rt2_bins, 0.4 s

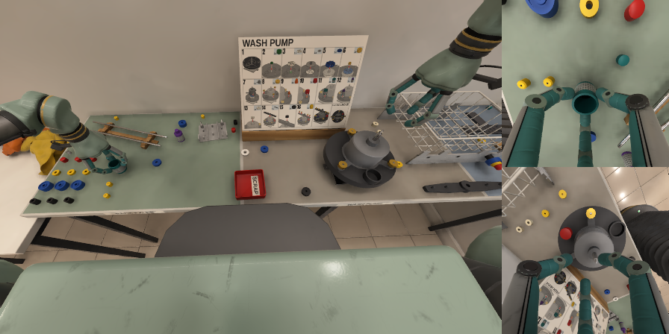R 440 -432 250, 0 1 -100, -44 90 1, 45, tips 0 -31 146, 27 15 147, -26 15 146. L 451 485 42, 0 0 -100, 81 59 0, 38, tips 0 27 147, 23 -14 147, -24 -14 147. Base. Camera 94 -2 554, 53 -2 -85, -4 -100 0

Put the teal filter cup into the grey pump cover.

0 128 128 128 128 128 128 174 128 128 128 128 128 128 128 128 128 127 124 152 128 128 127 219 128 122 125 119 133 124 137 133 124 128 128 128
